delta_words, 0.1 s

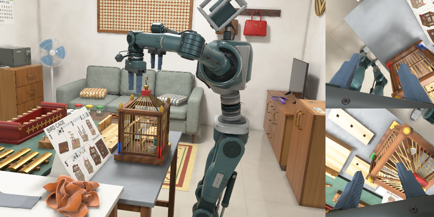R -27 217 1835, 0 100 1, 59 0 -81, 54. L -107 257 1369, 0 100 0, -50 0 87, 64. Base. Camera 689, 1 24 97, 100 -5 0

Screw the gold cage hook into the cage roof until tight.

R right 14 away 43 tipaway 0 L right 0 tipaway 0 B500500500
